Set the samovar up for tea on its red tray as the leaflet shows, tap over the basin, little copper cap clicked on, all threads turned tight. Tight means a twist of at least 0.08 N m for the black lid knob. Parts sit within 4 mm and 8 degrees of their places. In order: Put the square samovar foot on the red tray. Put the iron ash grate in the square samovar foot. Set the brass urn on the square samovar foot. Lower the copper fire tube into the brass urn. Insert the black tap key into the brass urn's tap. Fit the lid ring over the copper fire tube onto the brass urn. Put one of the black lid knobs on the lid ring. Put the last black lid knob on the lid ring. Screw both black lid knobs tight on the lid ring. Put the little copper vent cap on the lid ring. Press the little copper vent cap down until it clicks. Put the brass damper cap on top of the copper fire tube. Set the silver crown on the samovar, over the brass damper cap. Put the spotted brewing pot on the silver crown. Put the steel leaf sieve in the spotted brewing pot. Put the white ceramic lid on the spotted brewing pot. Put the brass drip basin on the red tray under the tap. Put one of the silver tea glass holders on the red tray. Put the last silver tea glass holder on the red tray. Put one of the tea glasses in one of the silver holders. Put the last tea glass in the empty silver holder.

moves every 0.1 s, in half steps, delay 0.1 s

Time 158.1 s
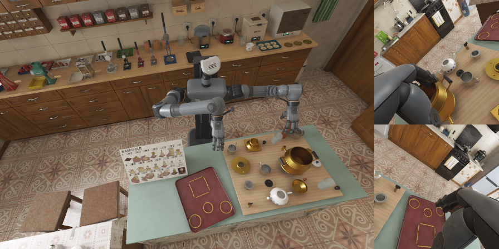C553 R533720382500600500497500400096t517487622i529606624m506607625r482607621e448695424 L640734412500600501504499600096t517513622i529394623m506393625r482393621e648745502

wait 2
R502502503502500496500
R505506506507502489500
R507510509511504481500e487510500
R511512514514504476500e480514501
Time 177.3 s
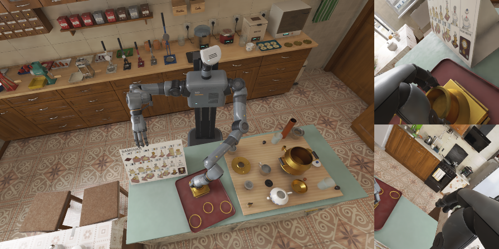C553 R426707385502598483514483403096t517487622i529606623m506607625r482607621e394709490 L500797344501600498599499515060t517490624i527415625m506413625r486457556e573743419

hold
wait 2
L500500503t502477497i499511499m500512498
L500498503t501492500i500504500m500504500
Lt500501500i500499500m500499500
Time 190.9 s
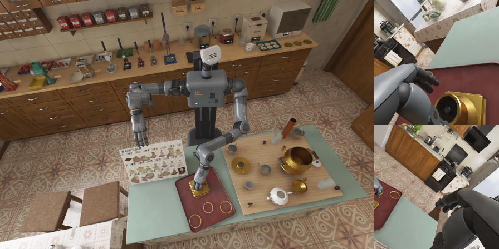C553 R426707385502598483514483403096t517487622i529606623m506607625r482607621e394709490 L499787344501600496545503589089t516507624i529399625m506403627r485423621e579753425

Lr499490498
L506500501t500498501i500503501m500502500r500500499
L528494506500494500500t500492501i499509501m500509499r501506499
L557486513500484500500t500489502i499511501m500511500r501511500
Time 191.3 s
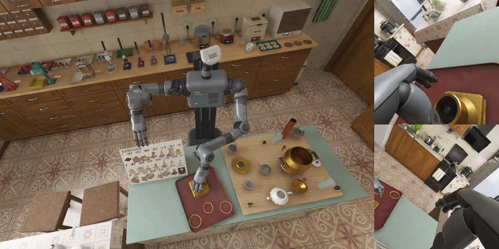C553 R426707385502598483514483403096t517487622i529606623m506607625r482607621e394709490 L499787344501600496545503589096t516512622i529395624m506394625r482396621e579753425

L590478523500476500500t500487501i499512500m500511500r501512500
L615472531501470502500i499511499m500512500r501512500
L627468534503468500500i499511500m500512500r501511500
L631468533502468499500i499511500m500512500r501511500e580512539
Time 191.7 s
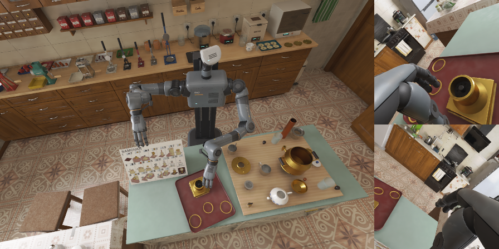C553 R426707385502598483514483403096t517487622i529606623m506607625r482607621e394709490 L517783349501600496529503596073t516499625i528410625m506408625r484410621e592758430

L631468533502466499500t500498498i499506500m500505500r500505500e576506541
L630468534503466500500t500492499i500505500m500505500r500504500e570504546
L630468534503466500500t500490500m500503500r500502500
L631468533502466499500t500499500i500502500m500502500
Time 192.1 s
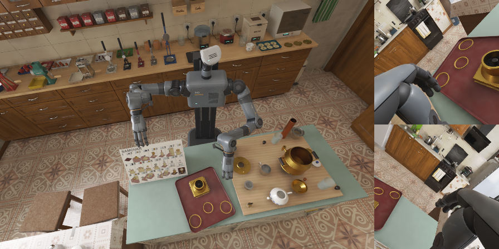C553 R426707385502598483514483403096t517487622i529606623m506607625r482607621e394709490 L545776356501600497505503600058t517494624i527420625m506418625r484419621e608760440

L631468533502466499500t500495500i500505500m500504500
L630468534503466500500i500501500m500501500
L630468534503466500500t500494500i500502500m500501500
L631468533502466499500t500498500i500498500m500499500e547486549
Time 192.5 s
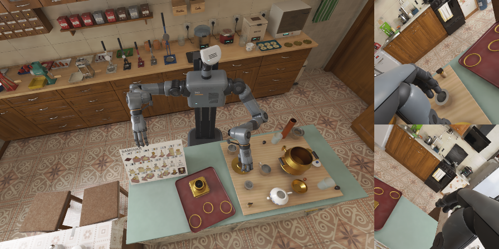C553 R426707385502598483514483403096t517487622i529606623m506607625r482607621e394709490 L570770363501600498483502599049t517489624i526424625m506422625r485421621e620760452

L631468533502466499500i500498500e544484549
L630468534502466499500
L630468534503466500500
L630468534503466500500
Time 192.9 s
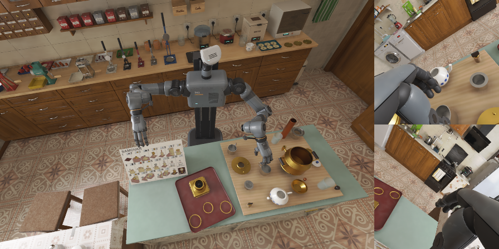C553 R426707385502598483514482403096t517487622i529606623m506607625r482607621e394709490 L601762371501600499456501590047t517485624i526422625m506421625r485421621e630758463

L630468534500466500500
L630470534500466500500
L629472533502466499500
L619478530502470499500e519484523
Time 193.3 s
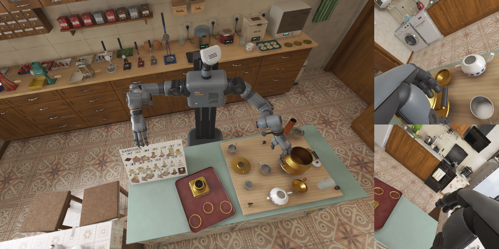C553 R426707385502598483514482403096t517487622i529606623m506607625r482607621e394709490 L629755379500600499435500576047t517485624i526422625m506421625r485421621e634756471

L584506522500478500500e513492526
L544530513500488500500e502506524
L517526505
hold
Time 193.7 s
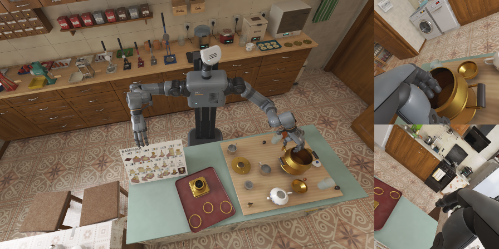C553 R426707385502598483514482403096t517487622i529606623m506607625r482607621e394709490 L648756383499600500423500564047t517485624i526422625m506421625r485421621e636755476

hold
hold
L500500500
hold
L500504500
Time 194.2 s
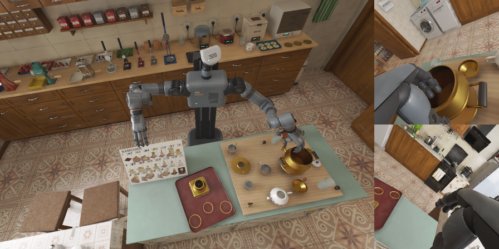C553 R426707385502598483514483403096t517487622i529606623m506607625r482607621e394709490 L648757383500600500423500564047t517485624i526422625m506421625r485421621e636756477

L499524498
L499546498
L499556498
L500556500
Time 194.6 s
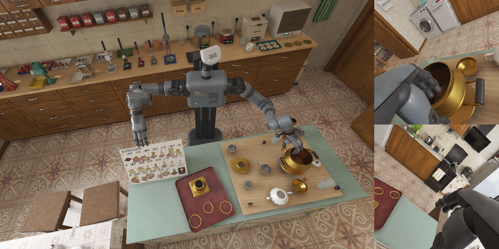C553 R426707385502598483514483403096t517487622i529606623m506607625r482607621e394709490 L648763383500600500423500564047t517485624i526422625m506421625r485421621e635757479

L500554500
L500554500
L500550500
L500544500
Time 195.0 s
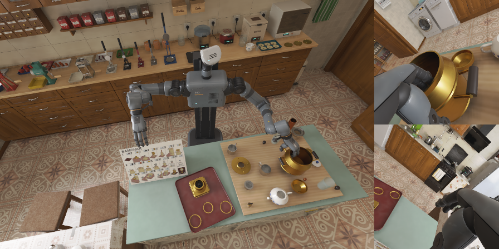C553 R426707385502598483514483403096t517487622i529606623m506607625r482607621e394709490 L648775383500600500423500564047t517485624i526422625m506421625r485421621e633761483

L500526500
hold
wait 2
L500500500t500495500i500505500m500505500r500505500
hold
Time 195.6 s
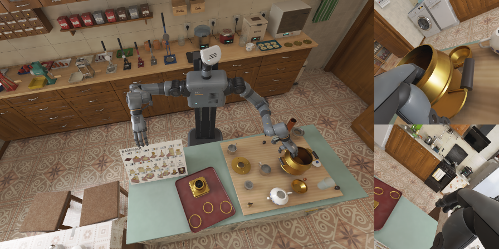C553 R426707385502598483514483403096t517487622i529606623m506607625r482607621e394709490 L648780383500600500423500564047t517485624i526422625m506421625r485421621e631762485

Lt500495500i500505500m500505500r500505500
Lt500496500i500505500m500505500r500505500
Lt500496500i500505500m500505500r500505500
Lt500496500i500505500m500505500r500505500
